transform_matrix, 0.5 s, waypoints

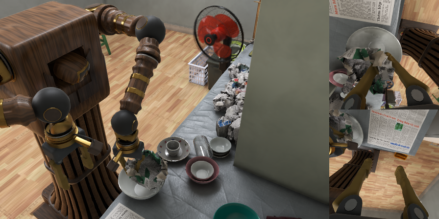R 428 -250 275, 0 0 -100, 0 -100 0, 60. L 430 -69 97, -1 0 -100, -91 -41 1, 1. Camera 886 -481 829, -47 62 -63, 81 58 -4
right matrix: 1.000 0.001 0.004 0.428 0.001 -1.000 -0.001 -0.250 0.004 0.001 -1.000 0.275; gripper: 0.060
left matrix: 0.410 -0.912 -0.008 0.430 -0.912 -0.410 0.003 -0.069 -0.006 0.006 -1.000 0.097; gripper: 0.001

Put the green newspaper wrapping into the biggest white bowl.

right matrix: 1.000 0.001 0.003 0.428 0.001 -1.000 -0.001 -0.250 0.003 0.001 -1.000 0.275
left matrix: 0.411 -0.912 -0.003 0.431 -0.912 -0.411 -0.002 -0.069 0.001 0.003 -1.000 0.039; gripper: 0.000
